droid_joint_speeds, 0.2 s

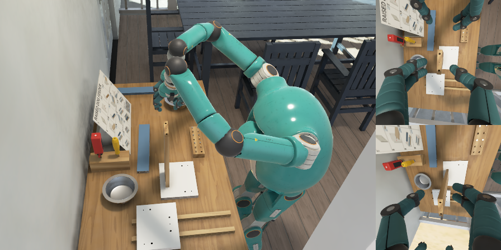R joints 126 61 -85 91 -66 85 58, 501 -117 423, 20 13 -97, -98 2 -20, 55, tips 0 -36 145, 12 35 146, -12 36 146. L joints 117 40 -58 69 -73 99 -119, 505 -1 480, 10 -29 -95, -99 2 -11, 44, tips 0 31 145, 12 -30 147, -12 -30 147. Torso joints 473. Base. Camera 568 958 1283, -11 -72 -68, -99 12 4

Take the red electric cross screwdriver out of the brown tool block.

[-0.12, -0.25, -0.11, -0.20, -0.61, -0.09, -0.88, 0.57, 0.000, 0.000, 0.000, 0.000, 0.000, 0.000, 0.000, 0.000, 0.000, 0.00, 0.00, 0.00, 0.00, 0.00, 0.00, 0.00, 0.65, 0.000, 0.000, 0.000, 0.000, 0.000, 0.000, 0.000, 0.000, 0.000, 0.000, 0.000, 0.000, 0.00]
